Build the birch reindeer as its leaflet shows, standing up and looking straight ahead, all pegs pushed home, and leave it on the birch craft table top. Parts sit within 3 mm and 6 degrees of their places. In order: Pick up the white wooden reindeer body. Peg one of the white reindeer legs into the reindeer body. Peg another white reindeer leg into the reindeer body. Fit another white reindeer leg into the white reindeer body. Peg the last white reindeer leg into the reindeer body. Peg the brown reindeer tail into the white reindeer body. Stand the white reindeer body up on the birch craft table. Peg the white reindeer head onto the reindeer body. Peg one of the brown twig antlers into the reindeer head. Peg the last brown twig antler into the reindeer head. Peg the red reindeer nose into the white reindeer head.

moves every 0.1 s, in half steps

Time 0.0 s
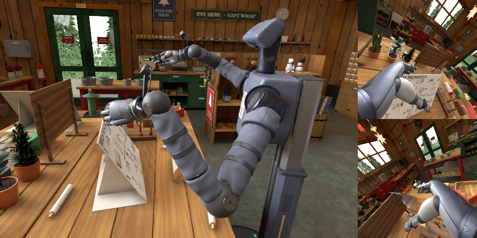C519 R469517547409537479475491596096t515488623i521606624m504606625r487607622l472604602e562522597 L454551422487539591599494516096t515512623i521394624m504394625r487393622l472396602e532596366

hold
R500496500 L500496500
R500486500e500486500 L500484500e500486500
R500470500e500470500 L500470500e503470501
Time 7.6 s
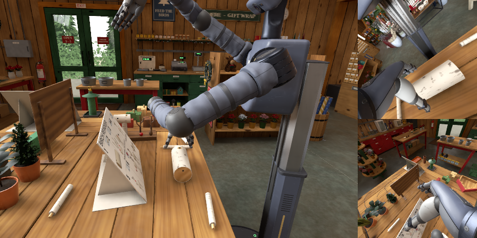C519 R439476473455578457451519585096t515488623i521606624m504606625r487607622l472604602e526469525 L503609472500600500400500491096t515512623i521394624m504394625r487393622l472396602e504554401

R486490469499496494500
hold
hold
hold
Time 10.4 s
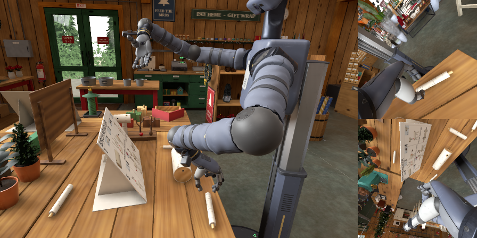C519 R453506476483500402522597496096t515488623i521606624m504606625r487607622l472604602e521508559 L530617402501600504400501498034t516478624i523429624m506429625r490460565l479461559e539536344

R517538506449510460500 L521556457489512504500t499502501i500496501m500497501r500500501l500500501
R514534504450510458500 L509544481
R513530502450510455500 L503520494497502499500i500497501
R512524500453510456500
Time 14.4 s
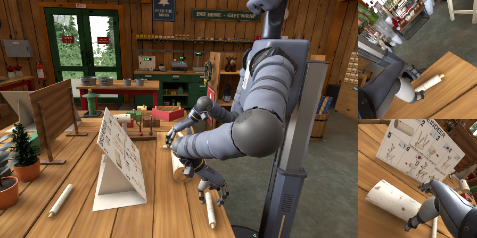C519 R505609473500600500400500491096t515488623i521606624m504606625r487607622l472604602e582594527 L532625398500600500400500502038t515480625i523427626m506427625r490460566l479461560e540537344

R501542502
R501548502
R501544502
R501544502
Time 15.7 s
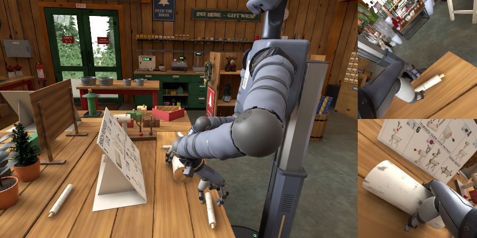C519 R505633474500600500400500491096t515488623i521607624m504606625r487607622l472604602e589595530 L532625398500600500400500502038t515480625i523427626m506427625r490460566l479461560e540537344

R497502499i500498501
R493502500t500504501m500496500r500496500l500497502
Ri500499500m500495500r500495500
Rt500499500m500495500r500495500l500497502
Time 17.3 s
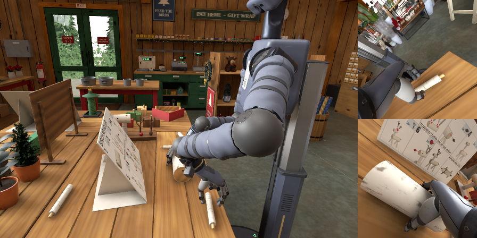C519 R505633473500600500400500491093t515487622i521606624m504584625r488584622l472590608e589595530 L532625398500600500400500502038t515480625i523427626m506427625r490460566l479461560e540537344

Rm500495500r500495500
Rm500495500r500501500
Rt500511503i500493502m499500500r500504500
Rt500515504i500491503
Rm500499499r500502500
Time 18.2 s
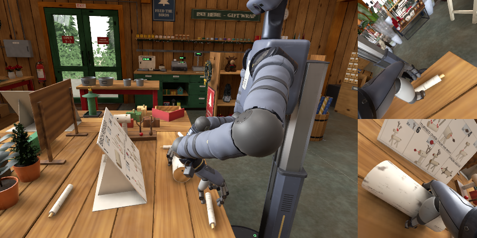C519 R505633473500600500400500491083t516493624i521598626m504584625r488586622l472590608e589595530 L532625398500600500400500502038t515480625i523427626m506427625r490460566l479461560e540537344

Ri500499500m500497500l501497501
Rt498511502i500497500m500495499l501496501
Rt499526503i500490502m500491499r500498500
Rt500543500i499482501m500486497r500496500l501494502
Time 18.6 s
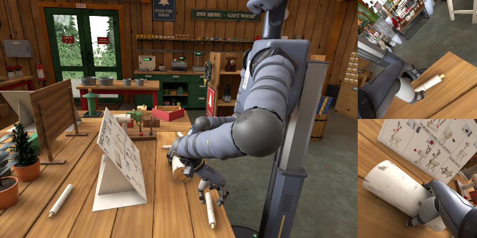C519 R505633473500600500400500491078t516495625i521594627m504584626r488586622l472590608e589595530 L532625398500600500400500502038t515480625i523427626m506427625r490460566l479461560e540537344

Rt500546498i499480501m501484496r500494500
Rt500544498i499482501r500496500l501493502
Ri500486501m501483496l501491502
Rt497540497i500485501r500497500
hold
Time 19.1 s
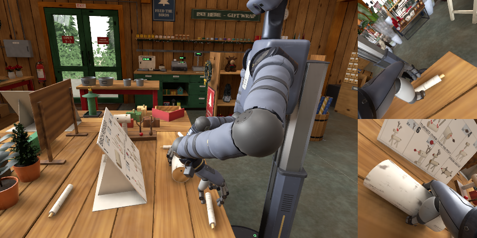C519 R505633473500600500400500491071t518501625i520591627m504584626r487585622l472590609e588595530 L532625398500600500400500502038t515480625i523427626m506427625r490460566l479461560e540537344

Rl502494502
L500502500t500496500i500504500m500503500
Rt496539497r501496499l502493502 L500516504t500494499i500503499m500502499r500500499l500500499
L500532507500498500500t500497500i500503500m500503500r499500500l501500500
L500534507r500500501
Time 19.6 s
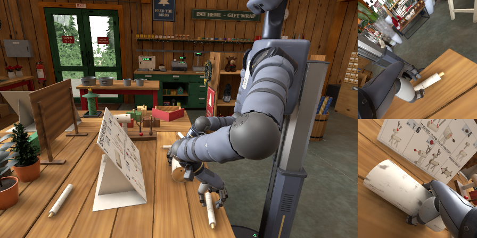C519 R505633473500600500400500491070t518502625i520591627m504583626r488585621l472591608e588595530 L532629399500600500400500502031t515476624i523430625m506430625r490460566l479461559e539540345

Rt494539497i501485501m501484496r500498500l502491502 L502528503r500500501
L500526500
L500524500
Rt494539497r500495500 L500514500
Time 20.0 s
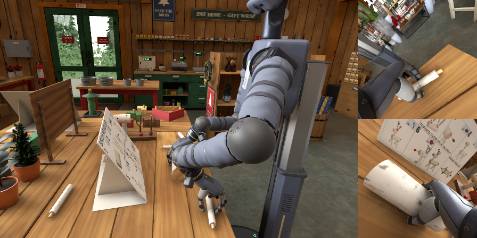C519 R505633473500600500400500492070t517502625i521591627m504584626r487586622l472590608e589595529 L532635399500600500400500502031t515476625i523430626m506430625r490460567l479461560e538543347

hold
hold
Rt493539497r501497500l502493502 Lt500495500i500505500m500504500
Lt500494500i500506500m500505500
Lt500494500i500506500m500505500
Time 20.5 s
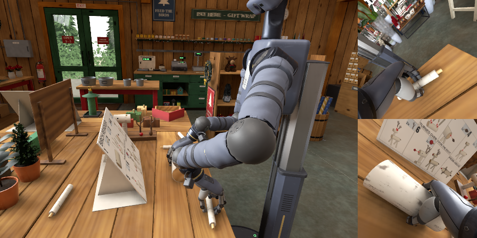C519 R505633473500600500400500492070t516502625i521591627m504584626r488586622l472592608e589595529 L532635399500600500400500502022t515472625i523435626m506434625r490460567l479461560e538543347

Rr500495500l502490502 Lt500495500i500506500m500505500
Lt500498500i500504500m500505500
Lt500498499i500502499m500501499
Rt493538497l502494502 Lt501493498i500503499m500501499r500500499l500500499
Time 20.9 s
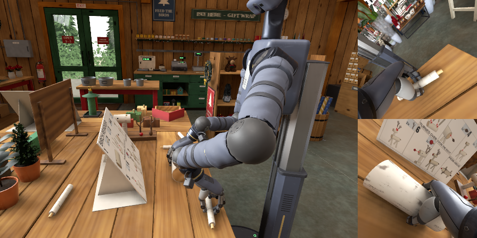C519 R505633473500600500400500492070t516502625i521591627m504584626r487585622l472590608e589595529 L532635399500600500400500502019t515471625i524438626m506437625r490460567l479461560e538543347

Lt501488496i499504498m500502498r500500497l500500497
Lm500503499
Rl502490503 Lt501491498i499505499m500504499r500500497l501500497
Li499506499r500500497l501499497
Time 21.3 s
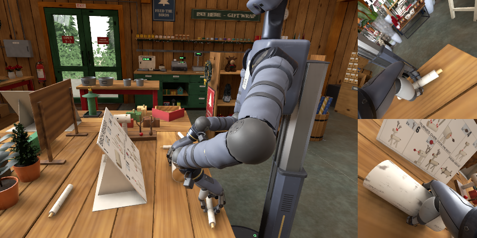C519 R504633473500600501400500492070t516502625i521590627m504583626r488585622l472593608e589595529 L532635399500600500400500502017t515469624i524437626m507436625r490460563l479461556e538543347

Lr500500497
Rt493538497r501497500l502492502
R501500502 Lr500500497l500500498
R501492502t492538497l503491503
R501478502e494498506
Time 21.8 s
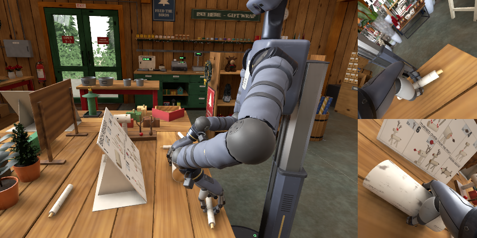C519 R505632474500600501400500491070t516501625i521590627m504583626r488585622l472594608e588595529 L532635399500600500400500502017t515470624i523438626m507437625r490460559l479460553e538543347

R499458498e489498504 Lr500499498l500499498
R499446498r500496499
R499436498
R498434501498498501500 L502496499r500499499l500499499
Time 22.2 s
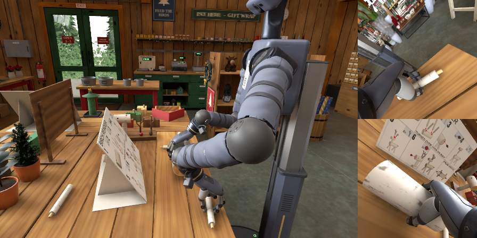C519 R505622474500600501400500491070t515501625i521590627m504583626r488585622l472593608e586595529 L532635399500600500400500502017t515470624i523438626m507437625r490459557l479459551e538543347

R490432503496490509500e477496520 L501476502
R480428509493480516500e461488556 L498456508500496500500
R473420518492472521500i500487501r500497500e459482573 L494454529497486499500r499499499
R473414521490464527500e470480576 L489462555496472498500
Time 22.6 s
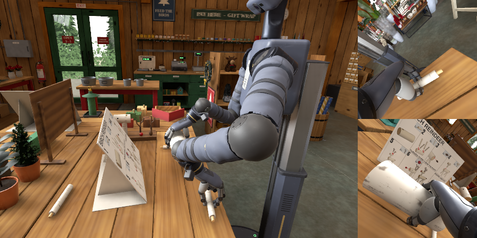C519 R500607475489599496403489478070t515501625i521590627m504583626r488585622l472593608e579592539 L531627401500600499400500497017t515470624i523438626m507437625r490458556l478458551e538540346

R481408518489460529500e476478574 L484472579497458495500
R489404516489460529500e479474575 L480478596496448493500
R501404513490462527500e478468573 L476482602496444493500
R507410512493464523500 L476482602496444493500
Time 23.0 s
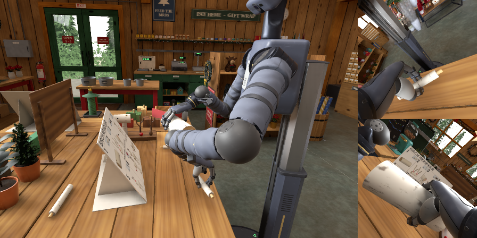C519 R497587478471594484419466452070t514501624i521590627m504583626r488585622l472593608e574587555 L527622421506600497408504461017t515470624i523438626m507437625r490458556l478458551e532546352

R507444508495478515500t495538498r500496500 L476484598497444490500
R504480502 L474486594499444487500
R502496499 L472488586502446483500
L469488578504448479500
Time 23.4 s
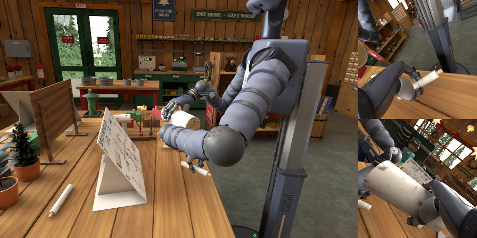C519 R497580479466592479426460445071t514501625i521590627m504583626r487585622l472593608e572584560 L522619440515599499429510430017t515470624i523438626m507437625r490458556l478458551e528553360

L468492572505450474500
Rt496538498l501490503 L468494568506450471500
L467496561510452469500e497524523
L465498555513454467500e502524522
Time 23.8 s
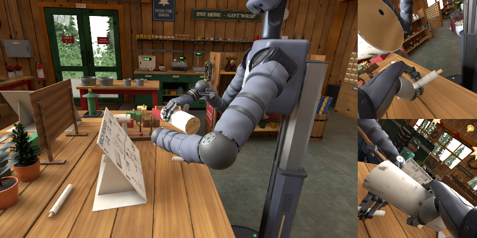C519 R497580479466592479426460445071t514501625i521590627m504583626r487585622l472593608e572584560 L514617458537592515469527409017t515470624i523438626m507437625r490458556l478458551e526559366

Rl502487503 L463500547514454464500
L464500542513456462500
L465500535513458460500
L466498529512460458500
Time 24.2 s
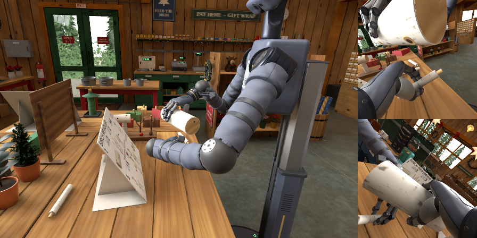C519 R497580479466592479426460445071t514501625i521590627m504583626r487585622l472590609e572584560 L506616468553576539510539409017t515470624i523438626m507437625r490458556l478458551e528566371

Rt497538498i500486501l501489502 L468498524511462456500
L467498519510462454500
L467498510512464453500
Rt498538498l500493502 L467498508514466452500
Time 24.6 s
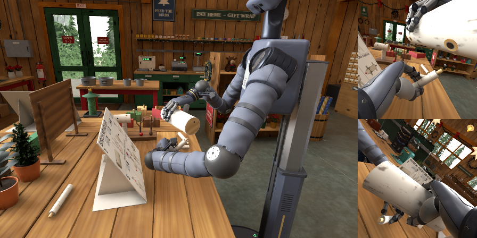C519 R497580479466592479426460445071t515501625i521590627m504583626r487585622l473589609e572584560 L500615473561554558545537419017t515470624i523438626m507437625r490458556l478458551e533572375

L468498505513468451500e530530515
L470496504513468451500e542538520
Rl500490503 L471496506511468452500e550540522
L475496508512470453500e548536523
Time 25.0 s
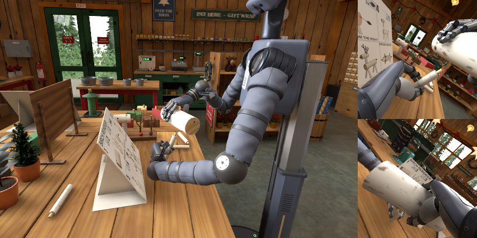C519 R497580479466592479426460445071t515501625i521590627m504583626r487585622l472590608e572584560 L492613475558524578575522437017t515470624i523438626m507437625r490458556l478458551e541580379

L482500513511474459500e541530522
L491502519507478468500
Rm500485497r500498500 L504502530504486479500
L513504539503492489500
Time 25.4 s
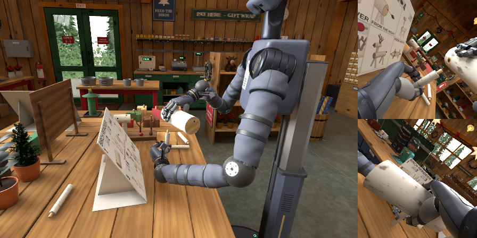C519 R497580479466592479426460445071t516501625i521590627m504583626r487585622l471591609e572584560 L488612480546502589589502454017t515470624i523438626m507437625r490458556l478458551e547585383

L522508545501496495500
L524508544
L516504528
Rm501485496l502489502 L506502510
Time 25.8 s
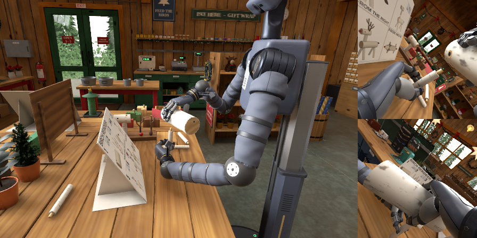C519 R497580479466592479426460445071t516501625i520590627m503583626r487585622l471591609e572584560 L492614488545500589589500455017t515470624i523438626m507437625r490458556l478458551e550587388

hold
hold
R501518502497500499500 L502506499
R499538503t496538498r501497500l501493502 L502512499499500498500
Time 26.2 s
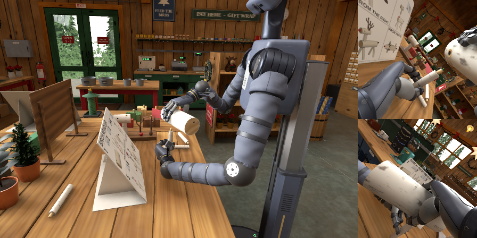C519 R497582479466592478426460446071t516501625i521590627m503583626r487585622l472589609e573584560 L492614488545500589589500455017t515470624i523438626m507437625r490458556l478458551e550588388

R501540502497500499500 L503514501
R503526501 L501512502499500498500
R503512501l501489503
hold
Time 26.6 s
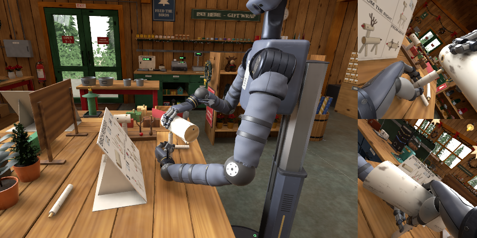C519 R497589479466591477426459446071t516501625i521590627m503583626r488585622l472591609e578585561 L492617488545500590590498455017t515470624i523438626m507437625r490458556l478458551e550588390

hold
R502498499499500498500 L502500499498500501500
R502500499
R502504499
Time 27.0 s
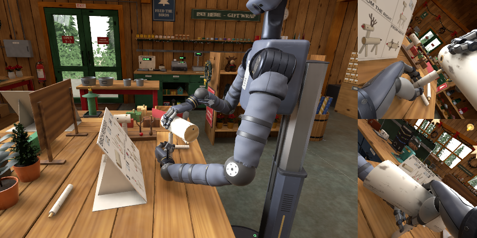C519 R497589479466591477426459446071t516501625i521590627m503583626r488585622l471591609e578585561 L492617488545501589589498455017t515470624i523438626m507437625r490458556l478458551e550588389

R502506499499500498500
R503508501
R503506501 Lt503491498i500505498m499504498r500499500
R501502502
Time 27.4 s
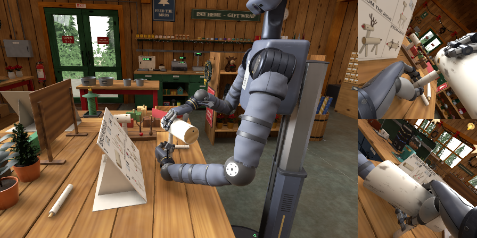C519 R497592479467592477426460446071t516501625i521590627m503583626r488585622l471591609e579586561 L492617488545501589589498455017t515470624i524438626m506437625r490458556l478458551e550588389

hold
R502496499t494539498r500498500l503489503
R502496499
hold
hold
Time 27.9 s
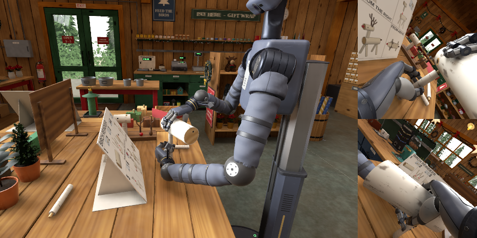C519 R497592479467592477426460446071t516500625i520590627m503583626r488585622l471592608e579586561 L492617488545501589589498455017t516470625i524438625m506438625r490457556l478458551e550588389

R503502501
R503508498 L500500500501500502500t501491498i499504499m500503499
R502512499497502499500
R502514499496502500500
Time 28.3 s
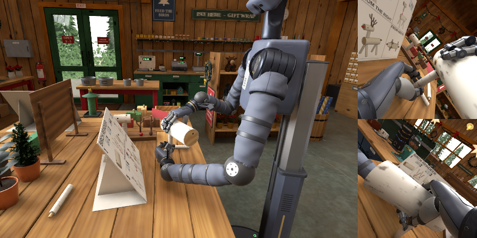C519 R497594479466591476426459447071t516500625i521590627m503582626r488585622l472592608e580586561 L492617488545501590590499455017t515470625i524438625m506437625r490457556l478458551e550588390

R500518500494500497500 L503500501
R498526501491500493500
hold
Rt501544497i499484500m501488496r500500499l500497501
